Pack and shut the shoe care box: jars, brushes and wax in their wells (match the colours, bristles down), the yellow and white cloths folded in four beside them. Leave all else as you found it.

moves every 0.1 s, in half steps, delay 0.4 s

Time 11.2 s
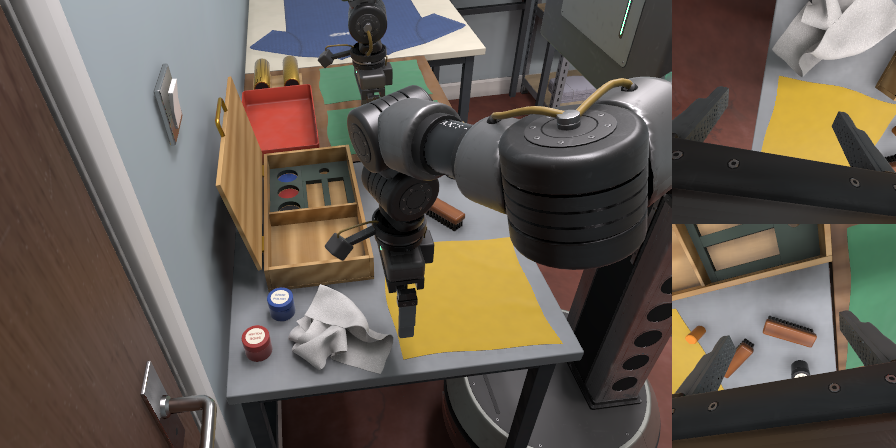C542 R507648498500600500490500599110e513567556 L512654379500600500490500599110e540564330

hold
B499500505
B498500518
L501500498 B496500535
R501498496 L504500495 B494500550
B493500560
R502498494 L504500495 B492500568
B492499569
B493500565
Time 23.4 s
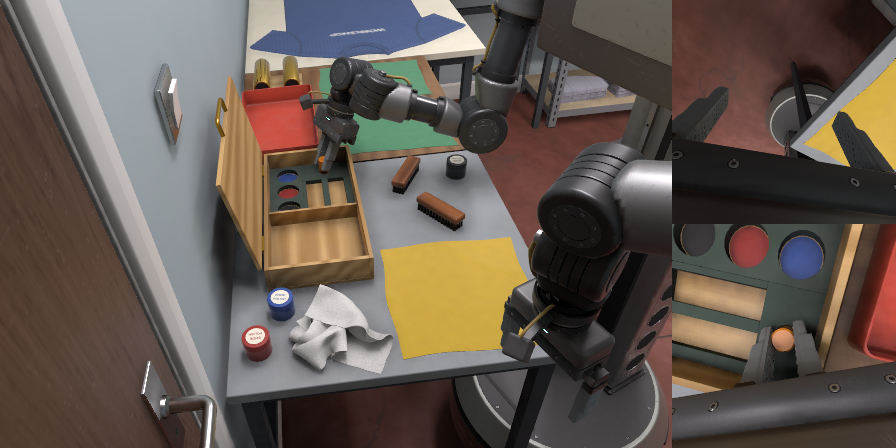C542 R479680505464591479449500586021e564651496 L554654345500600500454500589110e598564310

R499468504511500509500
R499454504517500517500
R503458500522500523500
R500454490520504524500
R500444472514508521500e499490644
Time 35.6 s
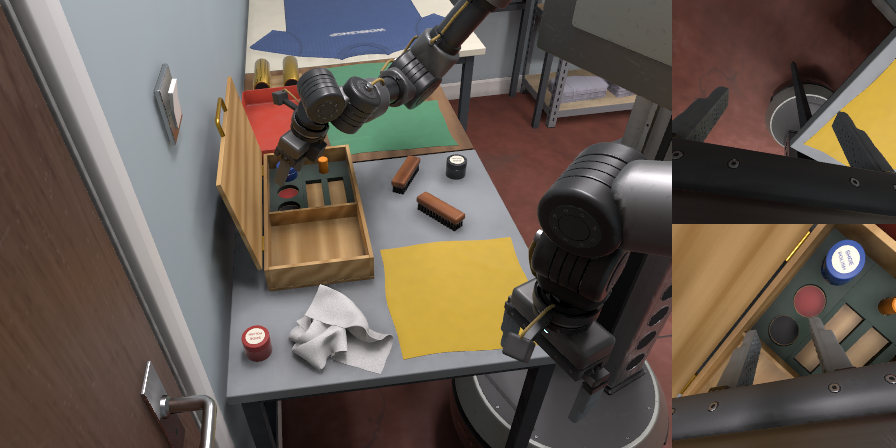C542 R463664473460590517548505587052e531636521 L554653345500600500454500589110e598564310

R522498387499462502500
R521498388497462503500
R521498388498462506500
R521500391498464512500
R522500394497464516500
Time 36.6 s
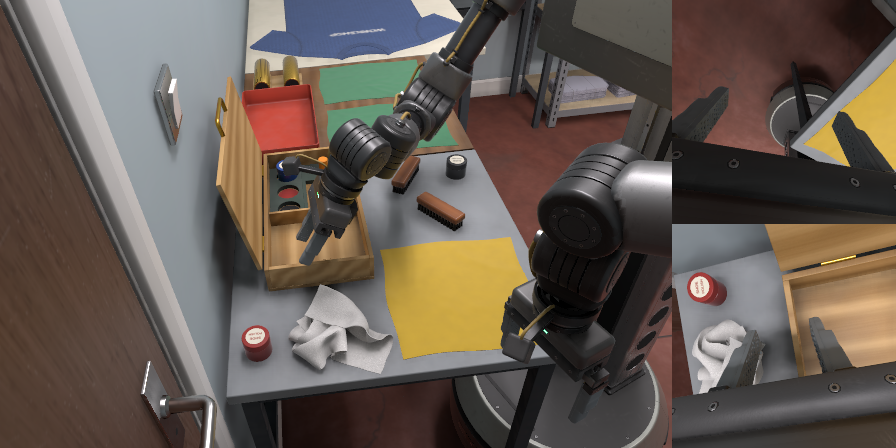C542 R474663416450586488483504598052e534638490 L554654345500600500454500589110e598564310

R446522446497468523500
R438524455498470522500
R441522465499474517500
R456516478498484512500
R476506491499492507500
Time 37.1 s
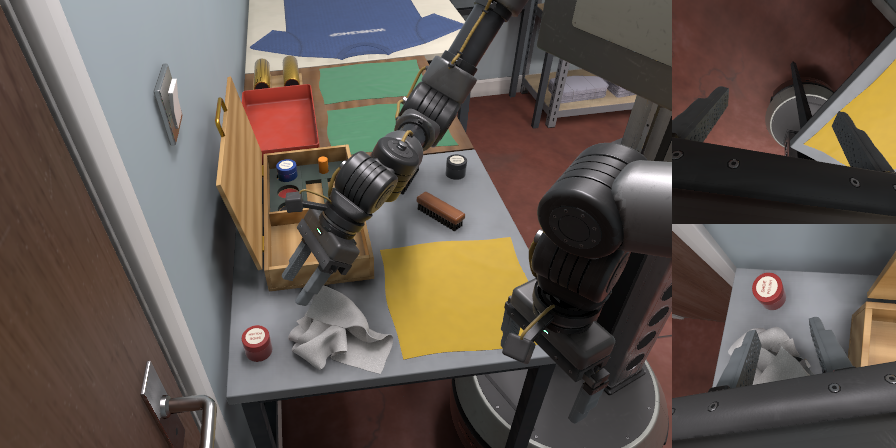C542 R469666396442576471456501590052e535636482 L554654345500600500454500589110e598564310

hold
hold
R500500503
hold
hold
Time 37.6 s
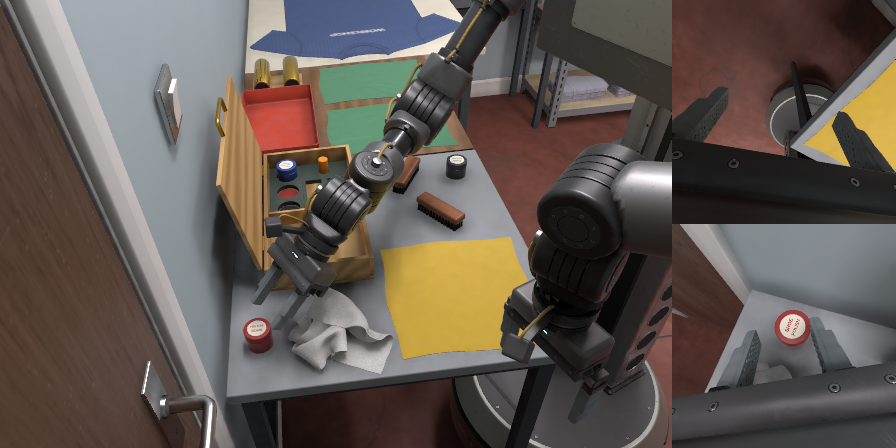C542 R459670389439569461442495581052e531632478 L554654345500600500454500589110e598564310

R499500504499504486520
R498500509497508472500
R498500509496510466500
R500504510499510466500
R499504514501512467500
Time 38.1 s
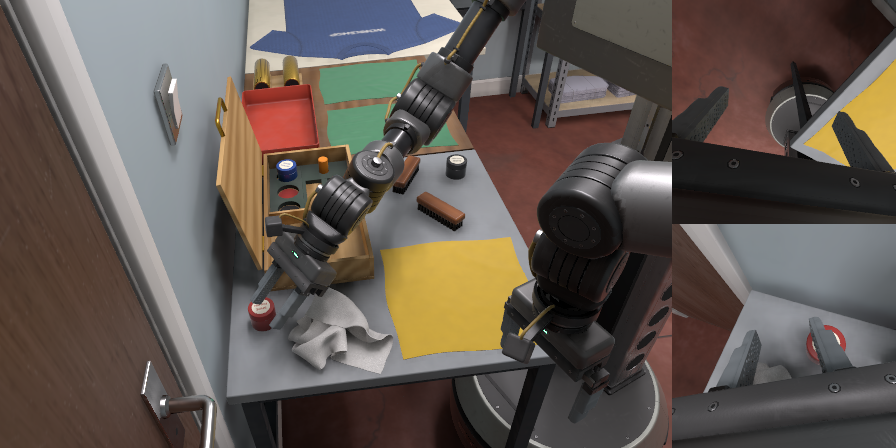C542 R459670389439569461442495582052e531632478 L554654345500600500454500589110e598564310

R499504520506518471500
R498504524508522481500
R500504526509526492500
R497506529512528504500
R495512525511526514500
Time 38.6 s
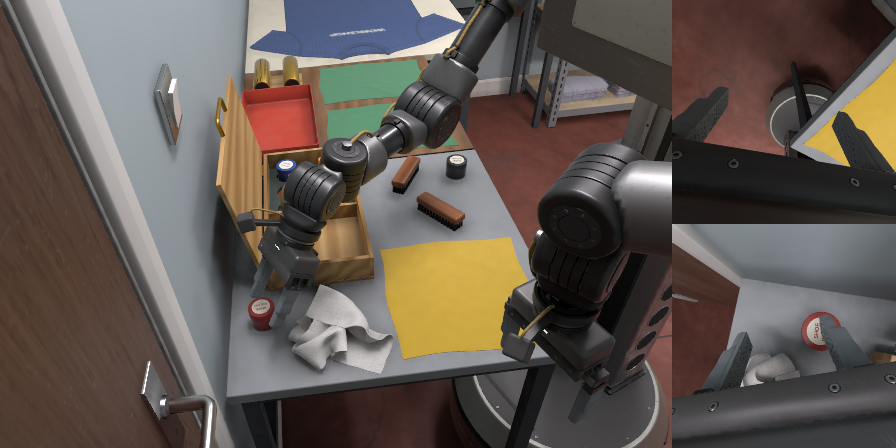C542 R458671392458584465452512587072e532629471 L554654345500600500454500589110e598564310

R491522518510520523500
R487532513508516525500
R485534506508510509500
R484532500506504489500
R485528496505500475500
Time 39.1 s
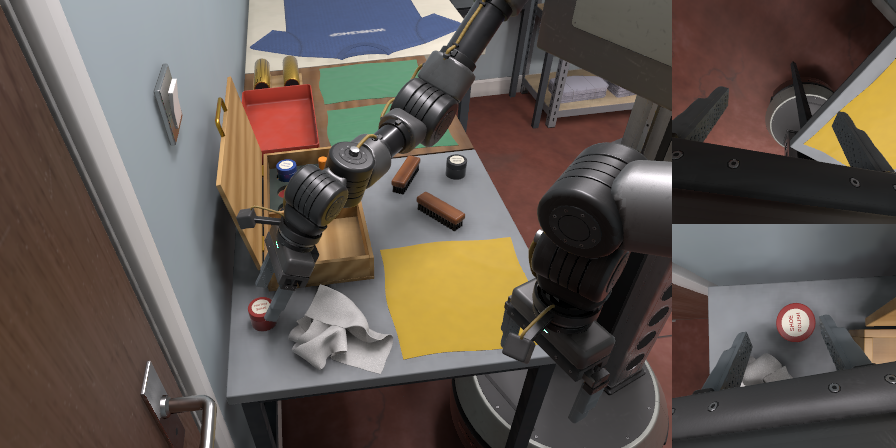C542 R457673399451586482472504596072e531628470 L554654345500600500454500589110e598564310

R490526497503498471500
R495514496501498480500
hold
hold
hold
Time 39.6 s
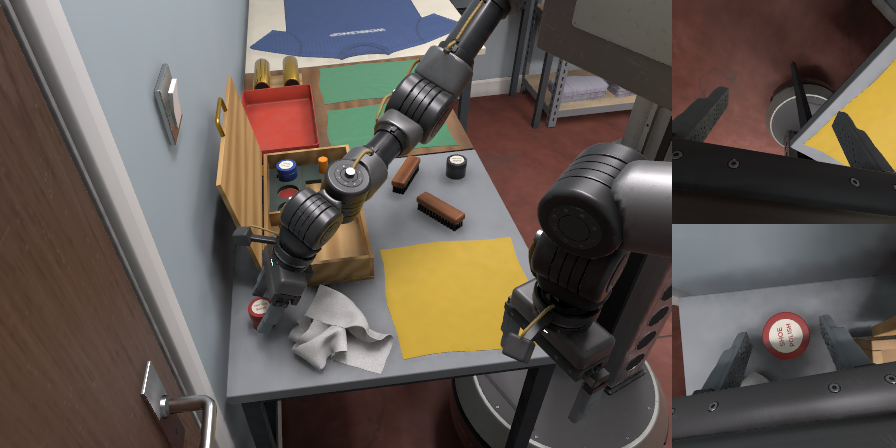C542 R453681399453588490478499598072e528623466 L554654345500600500454500589110e598564310

hold
R499500502501500498460
R500500500501500498460
R500498500500500500460
R502500501500500500460
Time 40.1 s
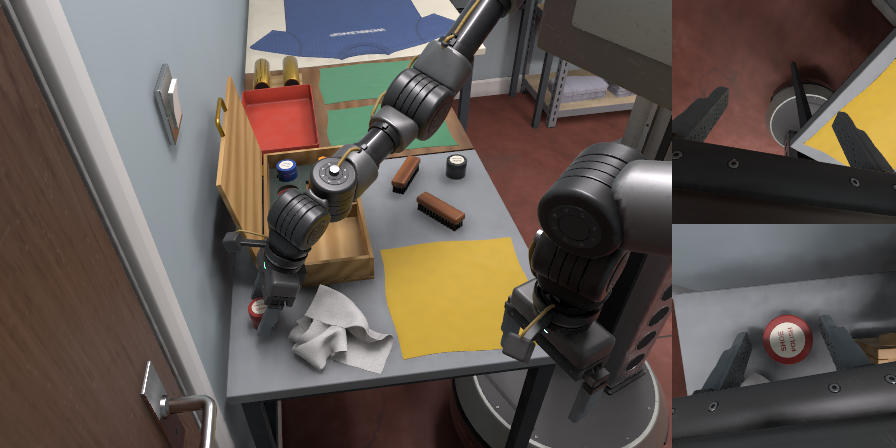C542 R453683399459591490477500597072e527619462 L554653345500600500454500589110e598564310

R500500503500500500460
R500500500500500500490
R500498500499502502490
R497484500494502513490
R499468502490500525500
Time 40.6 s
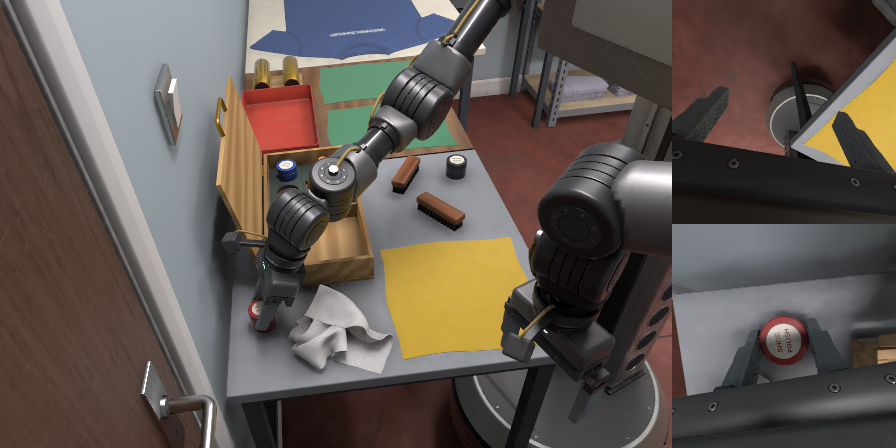C542 R453683399459591490477500597046e526619462 L554654345500600500454500589110e598564310

R502462501488498531500
R503462500488500531500
R504454498492500522500
R508442499497502510500
R534438502501508498500
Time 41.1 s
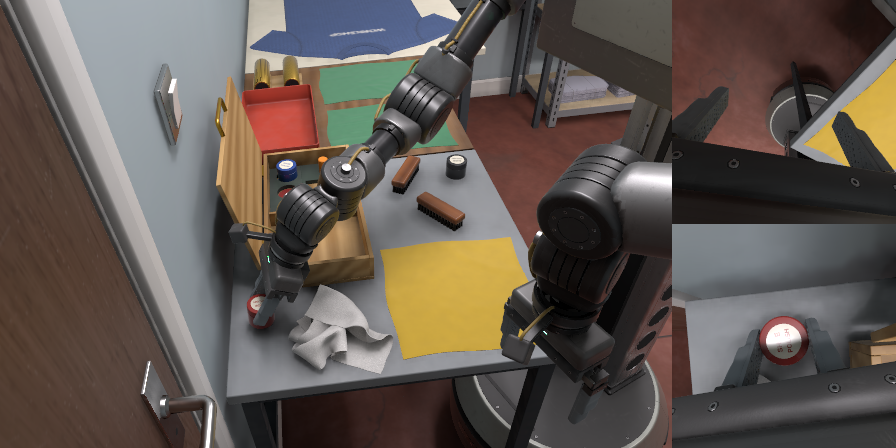C542 R453679399449585487478502597045e528623466 L554654345500600500454500589110e598564310

R565444509501516493500
R590468519499522489500
R597486533496528489500
R572500561496530489500
R539502586496532489500
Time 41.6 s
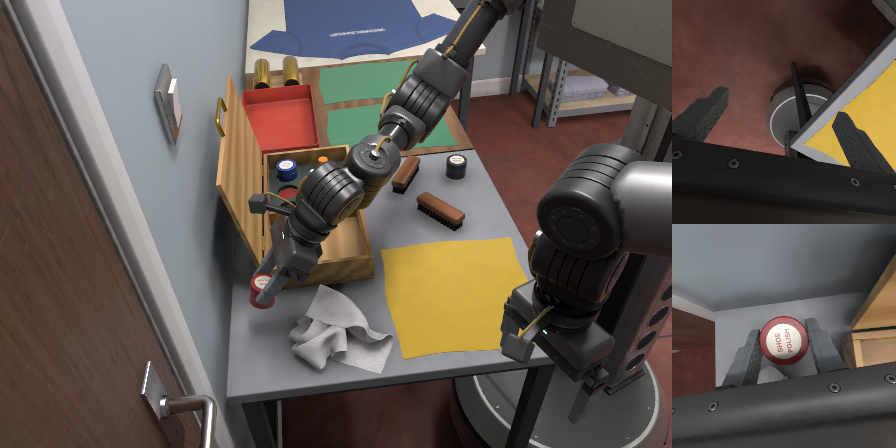C542 R458665400440578485481504598045e528628475 L554654345500600500454500589110e598564310

R504502603497530487500
R485502611499528489500
R475500614502528488500
R476500612503528493500
R475498611502528494500
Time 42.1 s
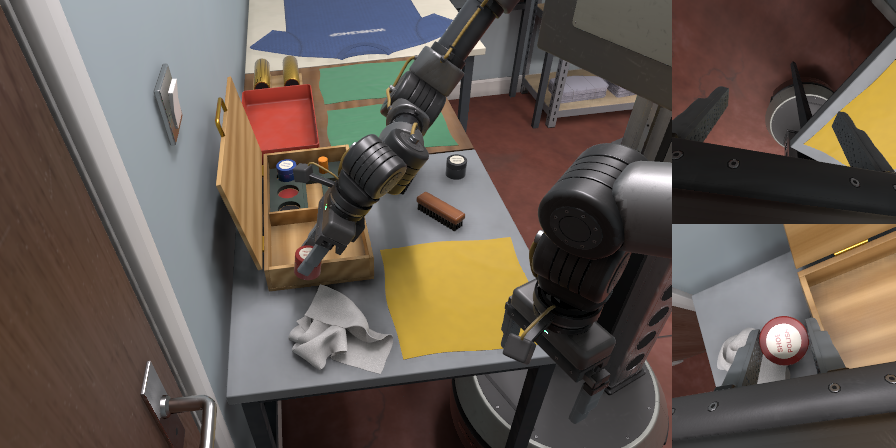C542 R475662413445583496505508600045e528632485 L554654345500600500454500589110e598564310

R475500611501526496500
R475500611496526499500
R476500609493526502500
R476500609493526502500
R476500609494526501500
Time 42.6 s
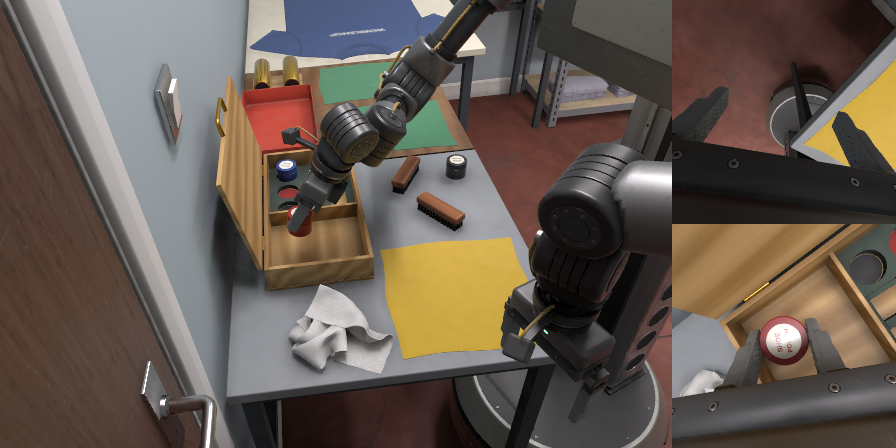C542 R469662442452587508529507595045e525633502 L554654345500600500454500589110e598564310

R477500608500526497500
R477502605506524492500
R477514598512522489500
R483532581512520489500
R491546549507512488500
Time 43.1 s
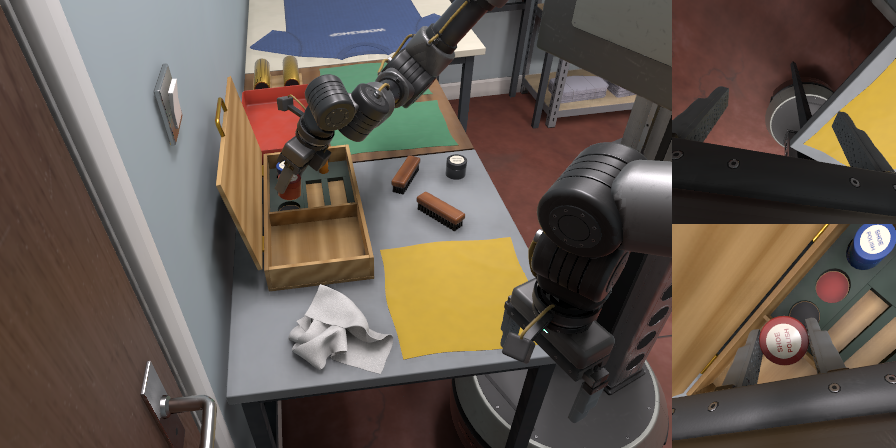C542 R463663470454588514550512586045e528635520 L554654345500600500454500589110e598564310

R495548522503506490500
R500532503
hold
hold
R500500500
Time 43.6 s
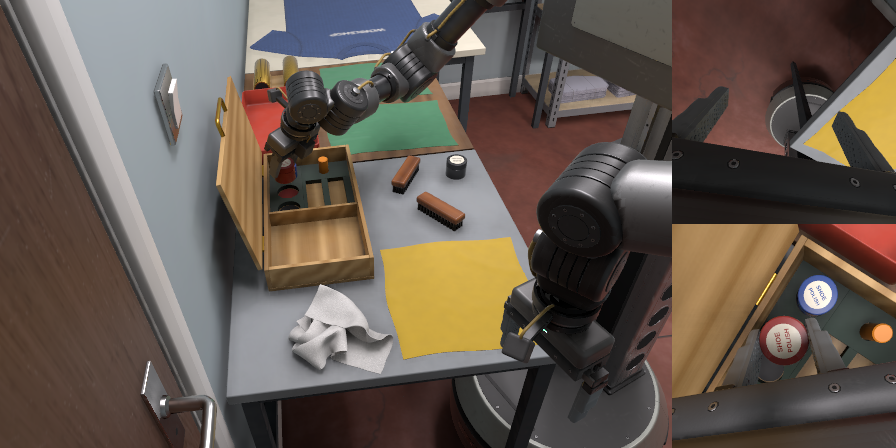C542 R458670489466590527563501577045e529634525 L554654345500600500454500589110e598564310

R500500500
R501508498
R501520498
R500526497
R500524497
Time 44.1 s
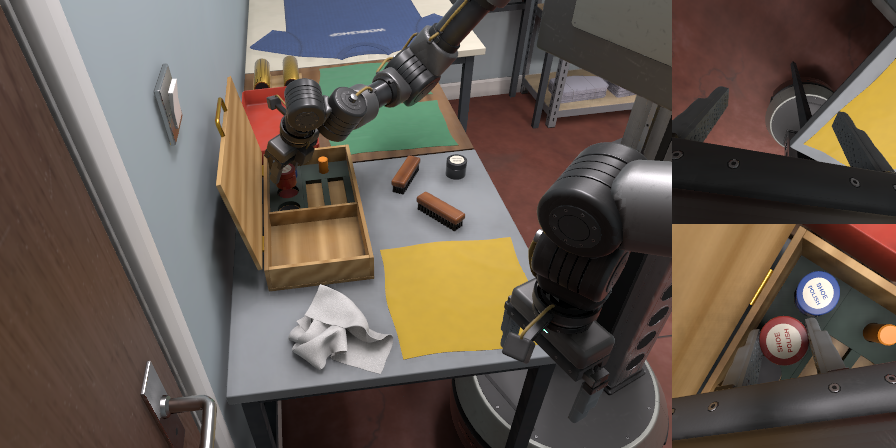C542 R458673489467590527564500577045e531636523 L554654345500600500454500589110e598564310

R501520498
R501520498
R500514500
hold
R502502501
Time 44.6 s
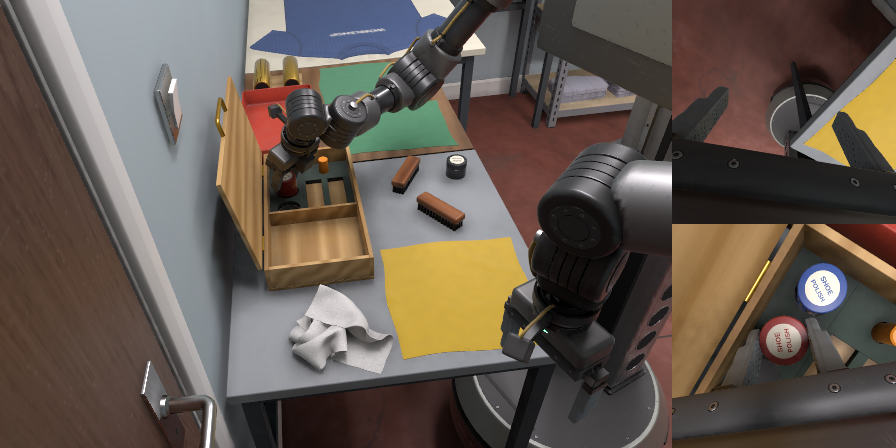C542 R458678489467590527564499577045e533637522 L554654345500600500454500589110e598564310

R502502501498500499500
hold
hold
R500502500500500500510
R500502500500500500507
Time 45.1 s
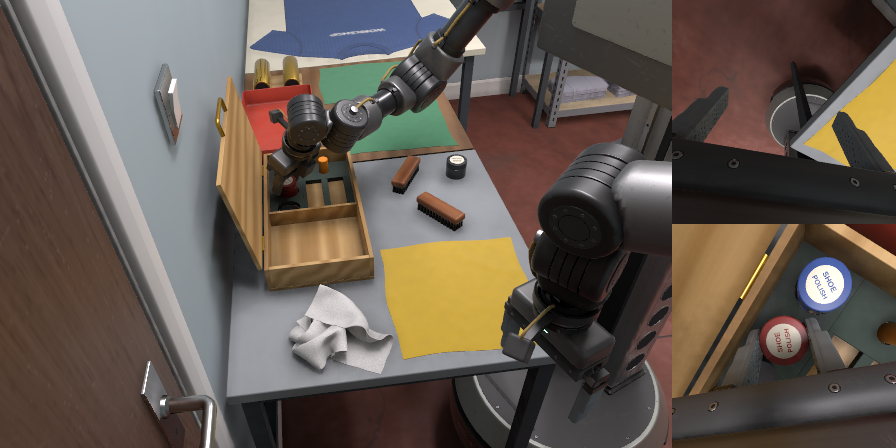C542 R458680489467590527564500577045e534638520 L554654345500600500454500589110e598564310

hold
hold
hold
hold
hold
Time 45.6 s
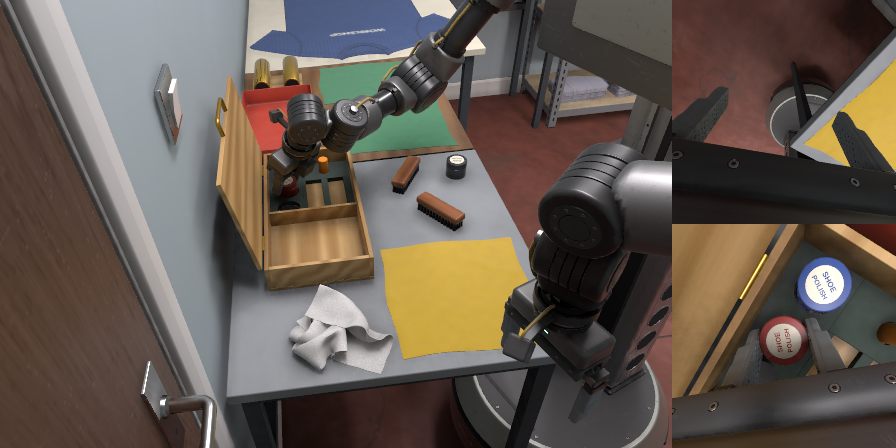C542 R458680489467591527564500577051e534639520 L554654345500600500454500589110e598564310

R500490500e502492501 L500490500e500490500
R500476500e502476501 L500476500e500476500
R500458500e499460502 L500458500e500460500
R502446501e495452503 L502446501e500452500
R502444501e496452505 L502444501e501450498
R500450500e499454502 L500450500e500452500
R500458500e501456498 L500458500e500456500
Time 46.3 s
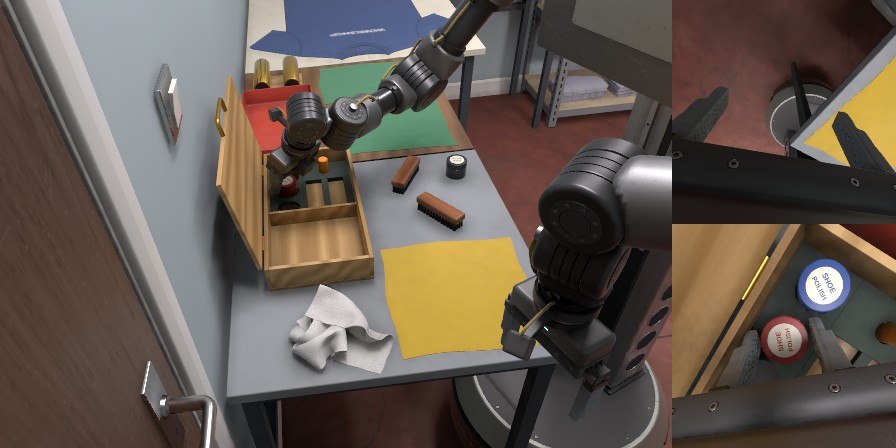C542 R458678489467591527564500577052e534637520 L554651345500600500454500589110e598562310

R500458500e501456498 L500460500e500458500
R500460500e501456498 L500460500e500458500
R500468500e504460495 L500468500e499464502
L502484501
hold
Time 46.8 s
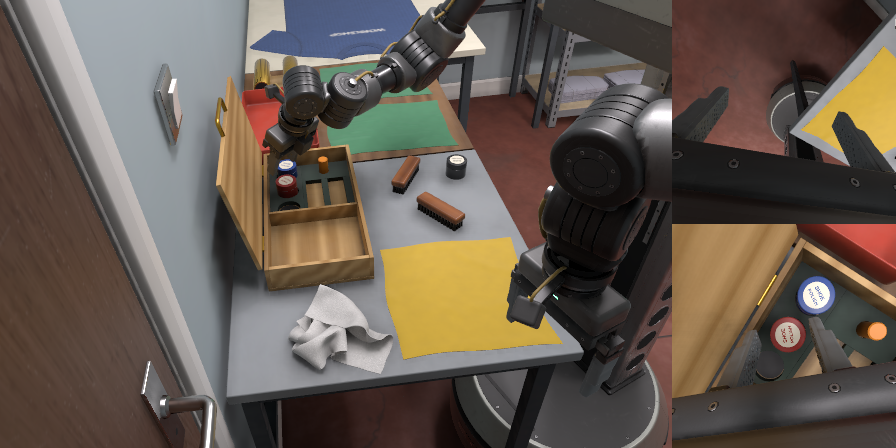C542 R458665489467591527564500577052e534625521 L554638345500600500454500589110e598550310

hold
hold
hold
hold
R519500502500500500520
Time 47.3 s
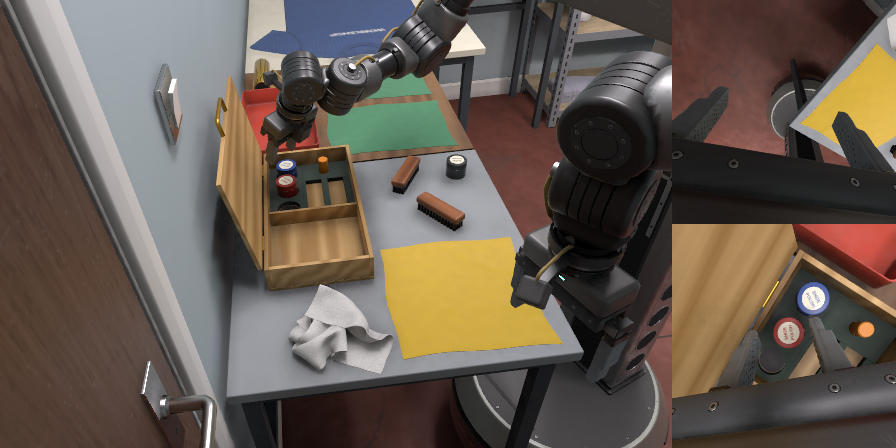C542 R458659489468591527564500577052e534618520 L554632345500600500454500589110e598543310

R537502505498500499500
R562506509
R581506512497500497500
R599508511497500495500
R608508513497500495500
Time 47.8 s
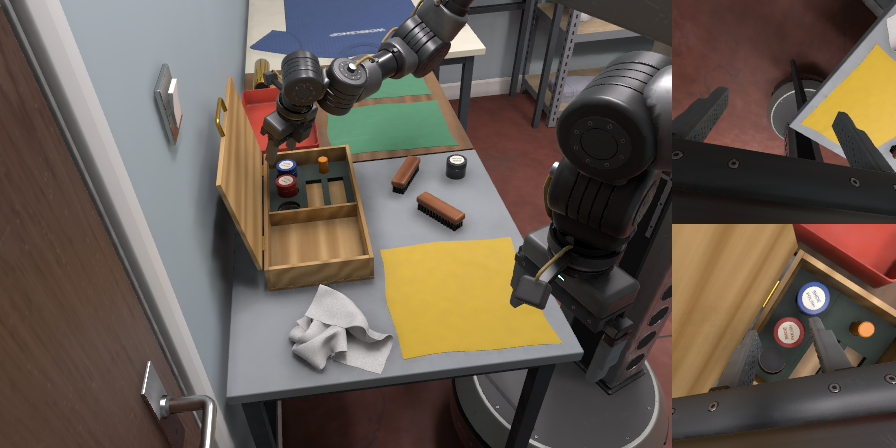C542 R459659489467591527564500577052e535618521 L554632345500600500454500589110e598543310

R611510513497500495500
R612512514497500495500
R611510513497500495500
R612510514497500495500
R612510514497500495500
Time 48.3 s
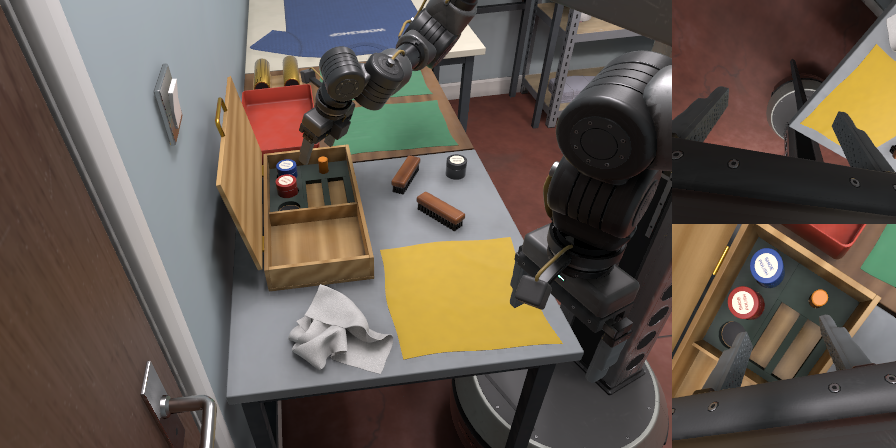C542 R480661491470592524563501577072e543619535 L554632345500600500454500589110e598543310

R611510513497500495500
R614510512497500495500
R614510512497500495500
R611510513497500495500e511474540
R609510511497500495500e506476533
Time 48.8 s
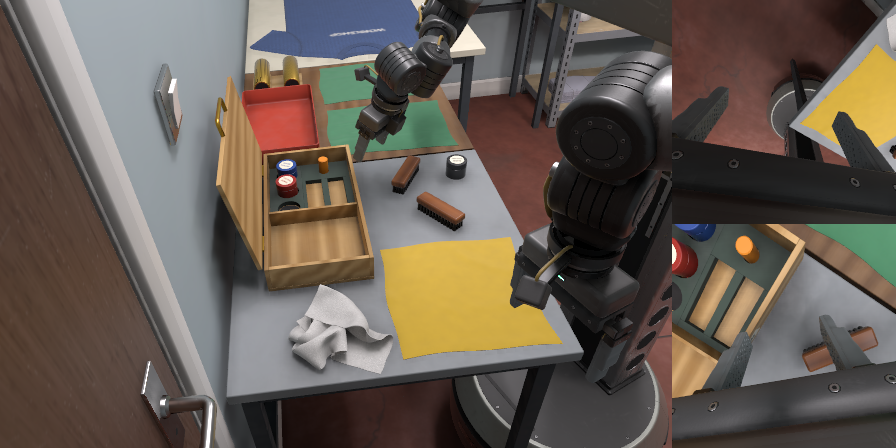C542 R509663495473594521563501578072e551615552 L554632345500600500454500589110e598543310

R609510511497500495500
R604510512497500495500
R583506508497500495500
R559504507
R539504503
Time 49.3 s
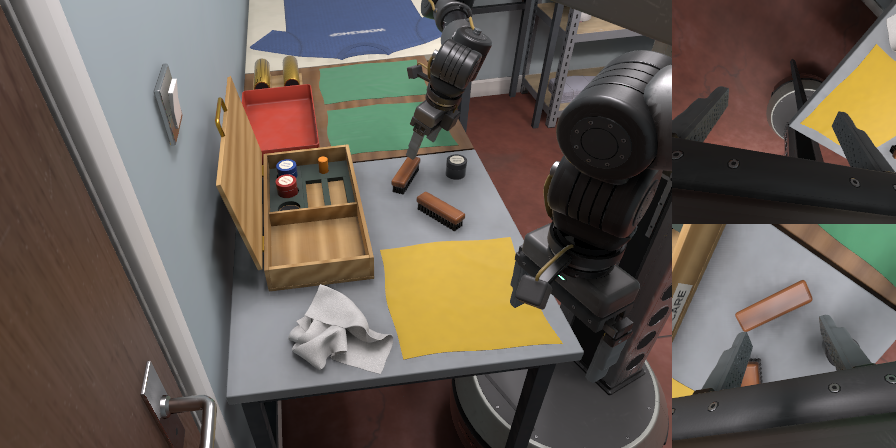C542 R537666498476595519563500578072e555609563 L554632345500600500454500589110e598543310

R529504503
R517502501498502499500
hold
hold
hold
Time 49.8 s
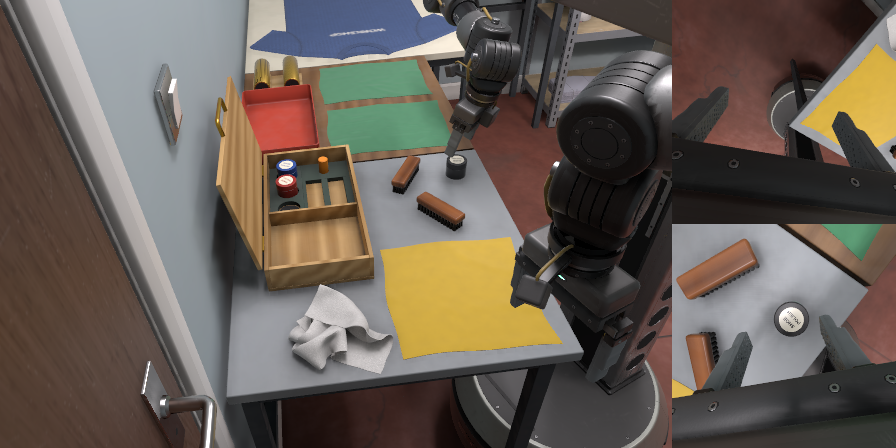C542 R556667500479596517563500578072e556606567 L554632345500600500454500589110e598543310

R496522502501498498500
R492544507
R490554510
R490550510
R491544508
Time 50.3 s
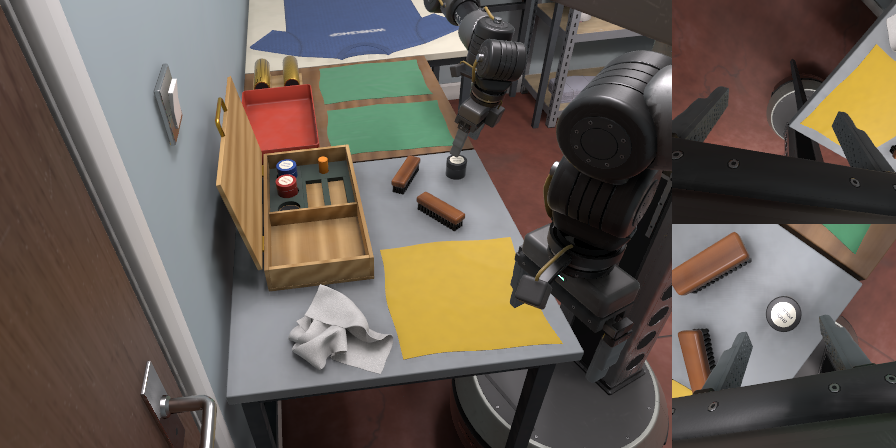C542 R558668500480597516564500577072e556606567 L554632345500600500454500589110e598543310

R492538507
R496524505
hold
hold
hold
